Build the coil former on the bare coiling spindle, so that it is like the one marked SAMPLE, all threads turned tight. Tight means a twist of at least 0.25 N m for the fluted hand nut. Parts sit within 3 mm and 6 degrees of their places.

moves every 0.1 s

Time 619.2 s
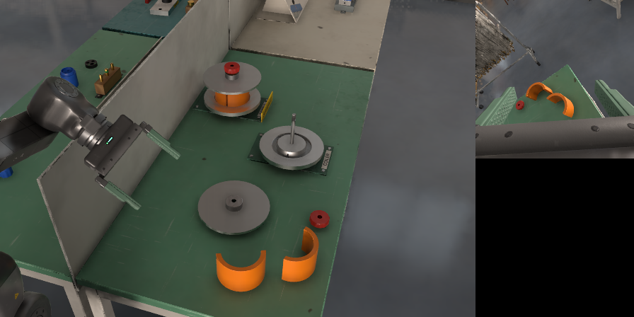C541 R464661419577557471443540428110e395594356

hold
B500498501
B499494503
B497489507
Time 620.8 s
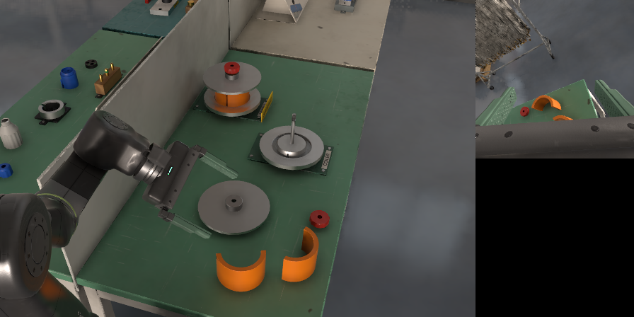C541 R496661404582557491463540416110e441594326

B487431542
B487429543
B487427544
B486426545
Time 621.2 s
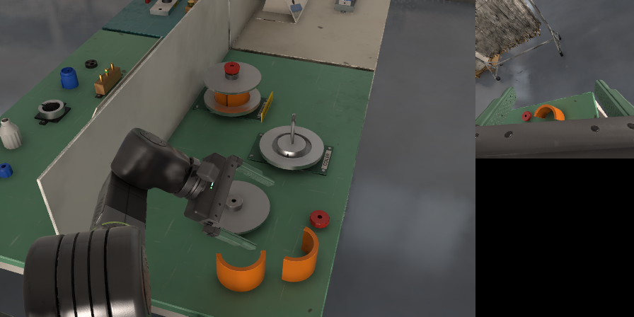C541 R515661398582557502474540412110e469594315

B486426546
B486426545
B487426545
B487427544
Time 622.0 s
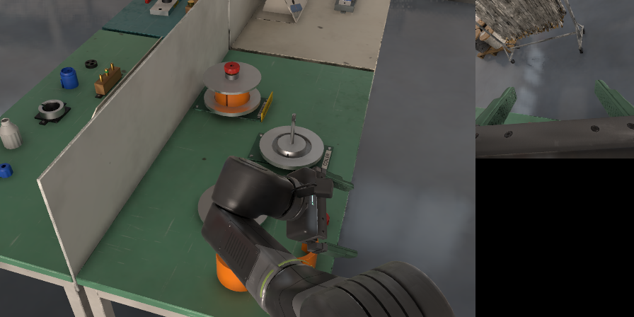C541 R553661396579557523497540409110e531594303

B488439537
B489442536
B490446533
B490450531
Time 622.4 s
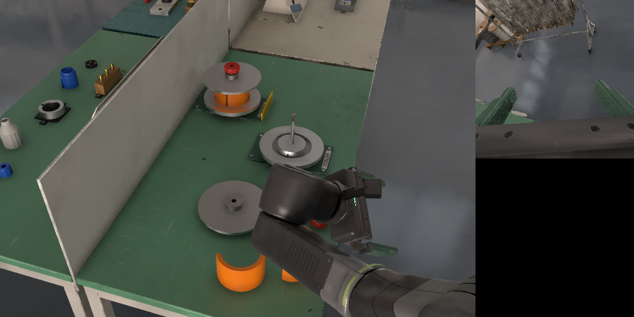C541 R567661397576557531507540409110e556594303

B491455528
B492460525
B493465521
B493470518
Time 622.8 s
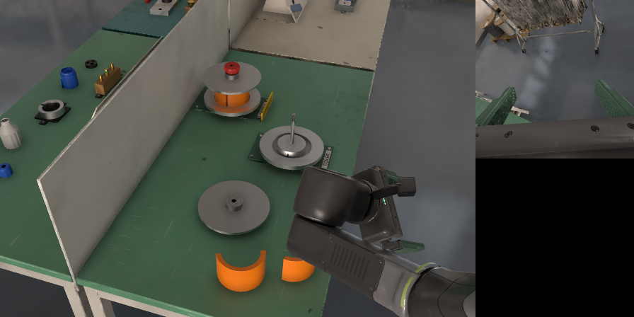C541 R577661400574557536513540409110e574594305

B494475515
B496481512
B498487508
B499493504
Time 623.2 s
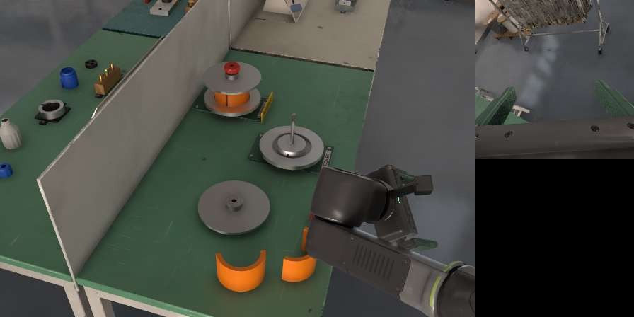C541 R582661401573557538516540410110e582594306

B499497502
B501495503
B502490506
B504483510
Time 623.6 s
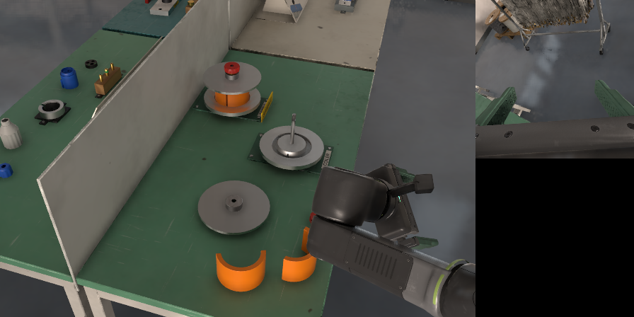C541 R583661402572557539517540410110e585594307

B506477514
B508472517
B509467520
B510462524
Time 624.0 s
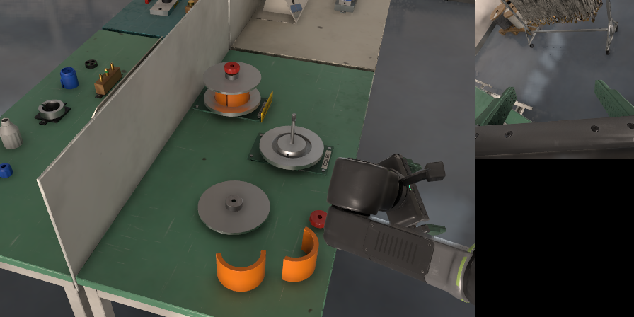C541 R588661410570557543522540411110e594594315

B511457527
B512452530
B514448532
B515444535
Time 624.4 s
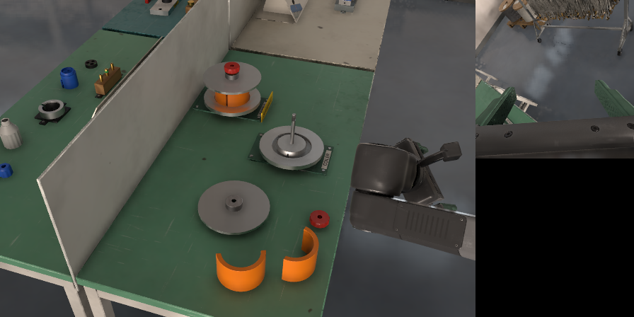C541 R596661423566557550530540414110e609594328

B517440537
B517437539
B518435540
B519433542
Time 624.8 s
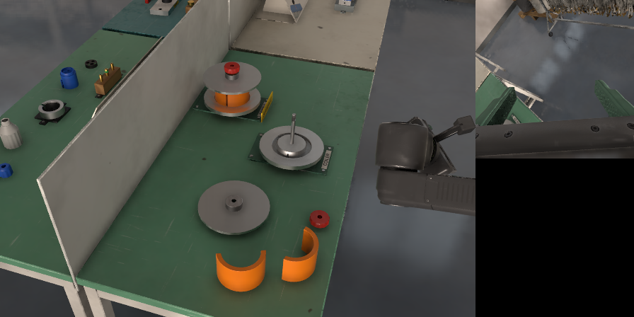C541 R604661442560557557540540418110e628594349

B520430543
B520429544
B520428545
B521428545
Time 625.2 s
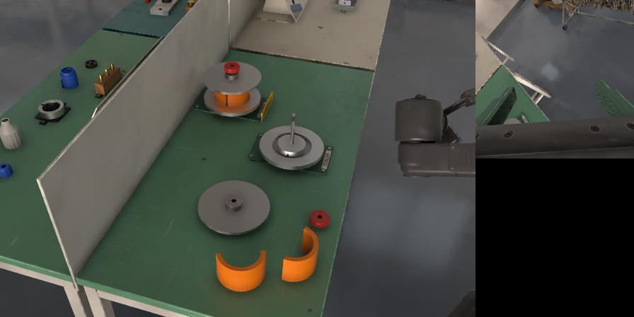C541 R609661461553557563549540423110e646594374

B521427545
B520428544
B520429544
B519431543
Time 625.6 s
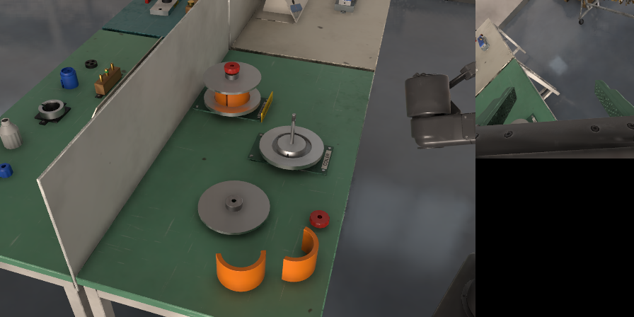C541 R614661486543557570560540431110e661594402

B519432542
B518435541
B518438539
B516441537
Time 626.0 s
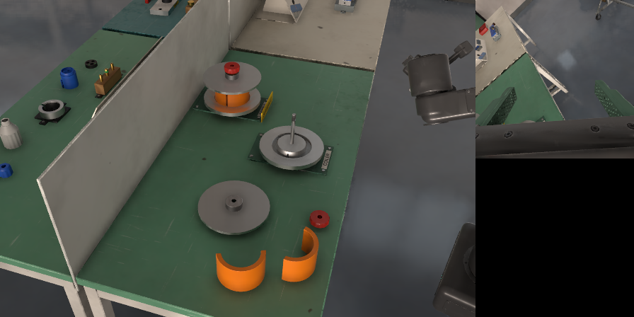C541 R614661507534557575568540439110e672594430

B515444534
B514448532
B513452529
B511457527
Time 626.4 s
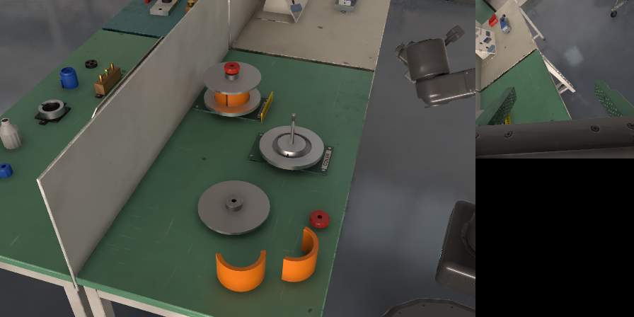C541 R613661523527557578573540445110e677594452

B510462524
B509468520
B507473517
B505478513
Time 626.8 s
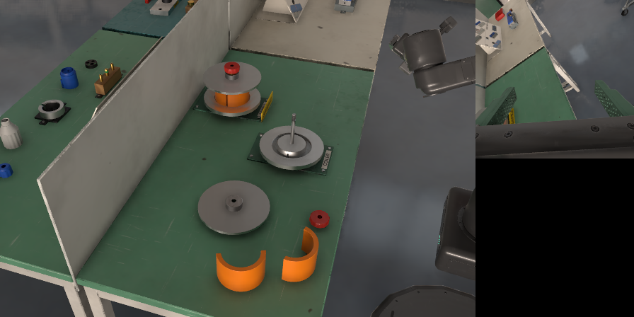C541 R611661533522557579576540450110e680594467

B504484510
B503490506
hold
hold
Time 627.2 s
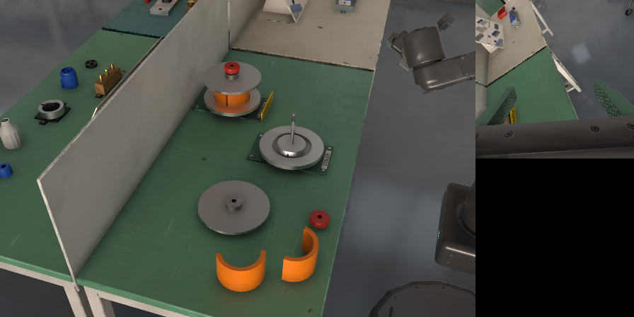C541 R610661535521557579577540451110e680594472

hold
R500501500
R500505500e500505500
R500510500e500511500
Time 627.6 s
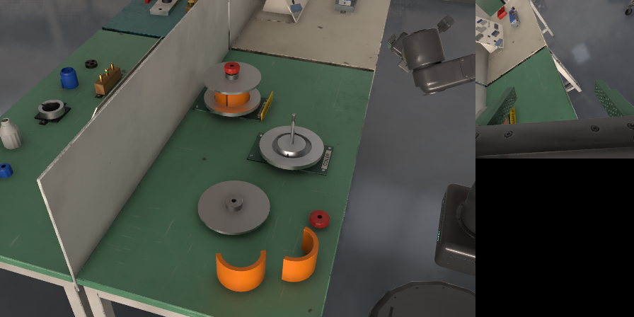C541 R610662535521557580577540451110e680594472

R500515500e500517500
R500520500e500520500
R500525500e499521500
R500526500e498521500
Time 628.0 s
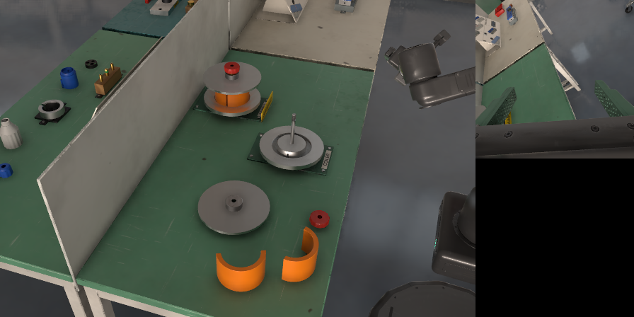C541 R610672535521557580577540451110e680602472

R500524500e498521500
R500522500e499521500
R500519500e500521500
R500519500e500521500
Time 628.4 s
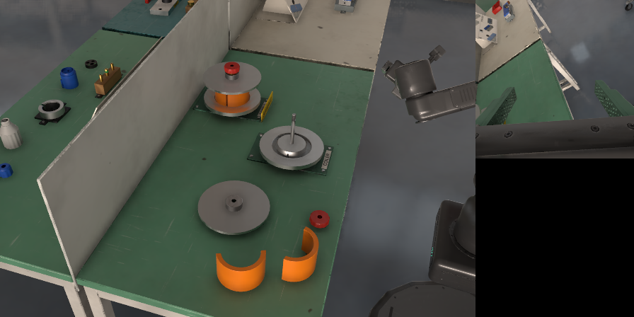C541 R610681535521557580577540451110e680611472

R500521500e500521500
R500521500e500521500
R500520500e500521500
R500519500e500521500
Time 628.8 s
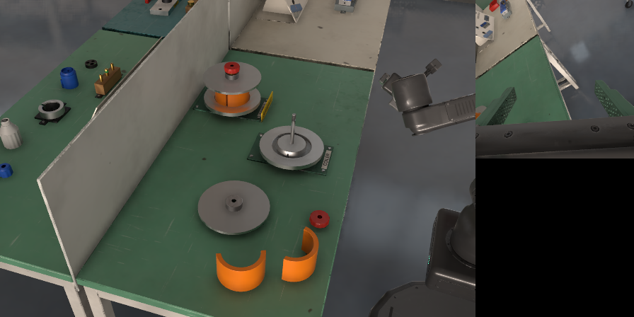C541 R611690535521557580577540451110e680620472

R500520500e500521500
R500520500e500521500
R500520500e500521500
R500521500e500521500
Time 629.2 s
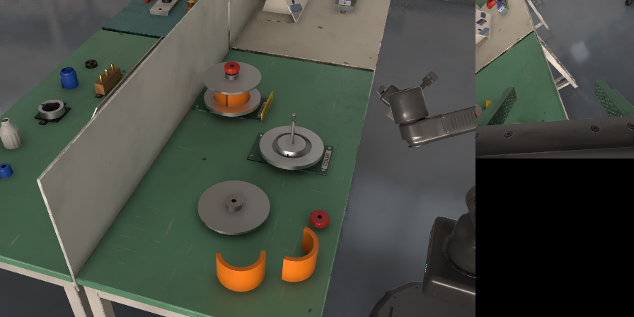C541 R611698535521557580577540451110e680629472

R500522500e499521500
R500521500e499521500
R499520500e500521500
R500518500e501522500
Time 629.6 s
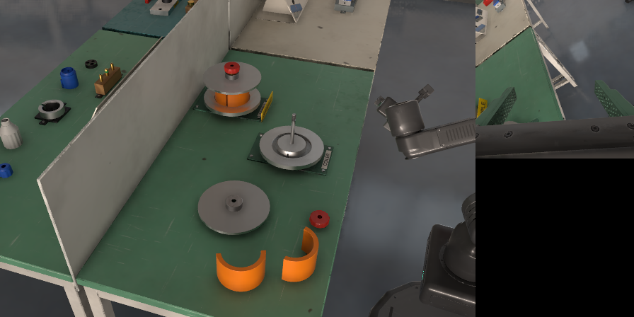C541 R610708535521557580577540451110e680638472

R500514500e503521500
R500508500e502514500
hold
hold
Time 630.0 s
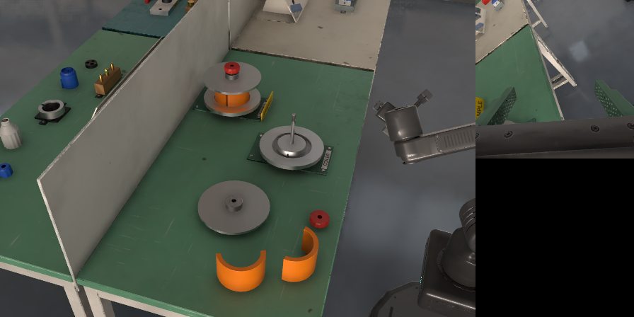C541 R610710535521557580577540451110e681644472

R493501487496502502460
R485501473491503504460
R476500459485505507460
R471500449481507510500
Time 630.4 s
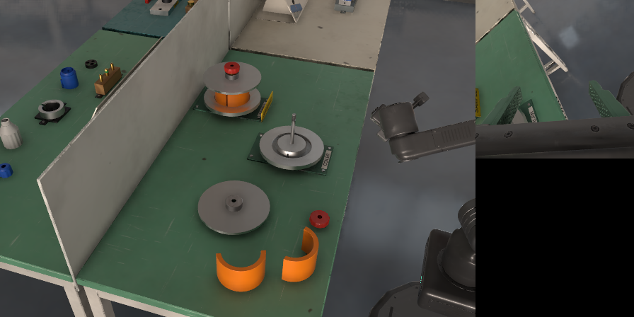C541 R603710522520570568571538440082e679643473

R468499443479508512460
R467499441478509514470
R466499440477509516500
R465499439477509518500
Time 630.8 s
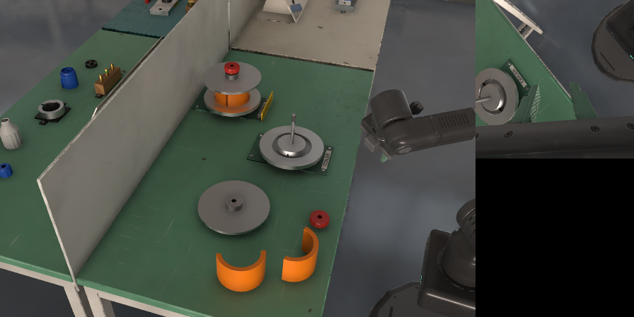C541 R589710497510591541555529422042e674643474

R465499439477510520500
R464500440478510522500
R463501440480510523500
R463502441481510524500
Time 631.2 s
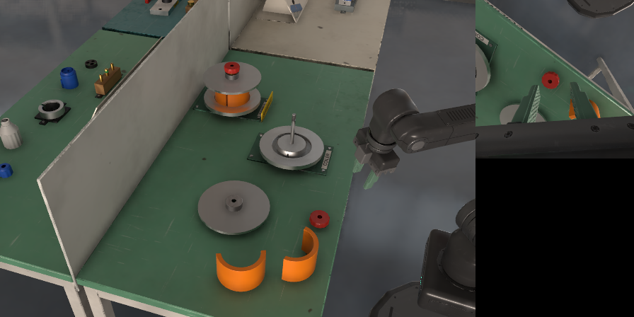C541 R574710471484598513536518408042e674643476

R462504442482510525500
R462507443484509525500
R461511446486509525500
R460515450488509525500
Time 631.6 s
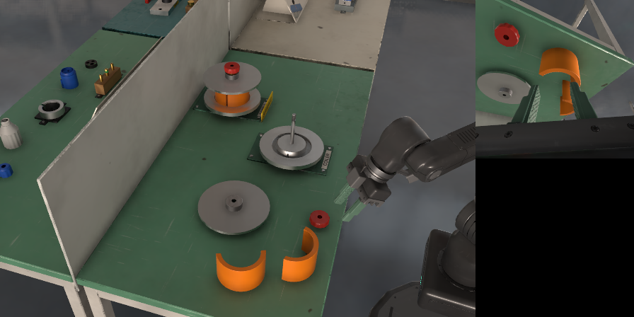C541 R559714448452588497518507402042e673643477

R461521458491508523500
R464525466493506520500
R472525479494503514500
R482521490496501508500
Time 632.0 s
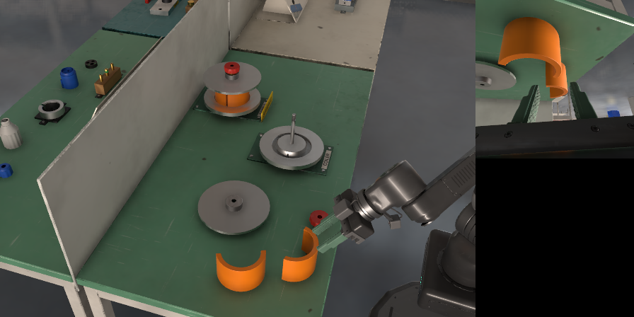C541 R545724435432573494509501400042e663643471

R491512498498501504500
hold
hold
R501500501
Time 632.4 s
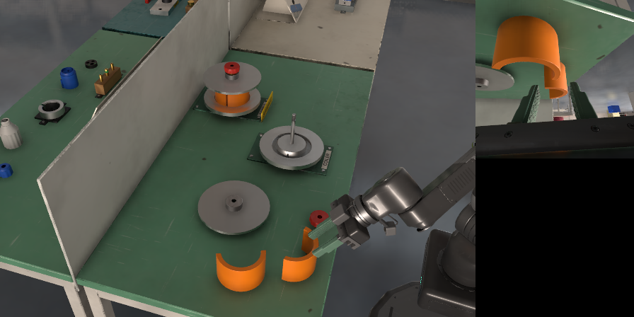C541 R544726435431572494509500400042e660643469

R500501500
R494507499
R487514498
R483521497
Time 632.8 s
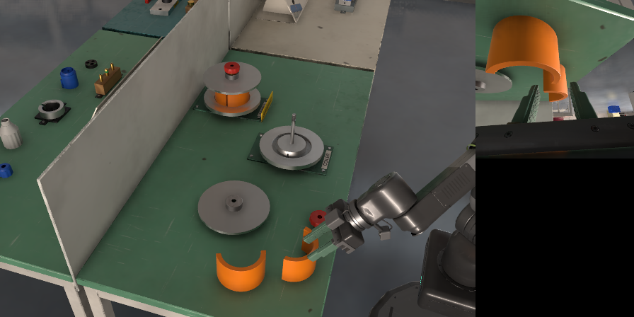C541 R540730434431572494509500400042e656643467

R482523497500500501500
R485521499
R489517500
R492513499
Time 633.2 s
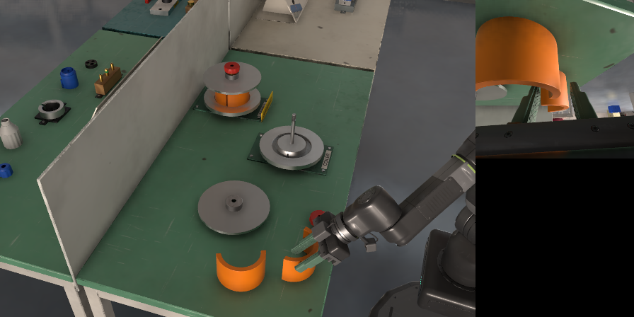C541 R534739433430571494508500400042e646645463

R493511500
R496507501
R499502501
hold
R501499500500500500460
